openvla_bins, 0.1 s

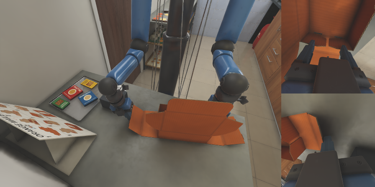R -55 122 664, 35 67 66, -93 15 34, 0. L 318 122 595, 2 69 73, 12 -72 68, 75. Base. Camera 610, -2 -68 -73

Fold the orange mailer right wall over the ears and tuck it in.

134 128 126 125 143 114 0 128 128 128 128 128 128 203 128 128 128
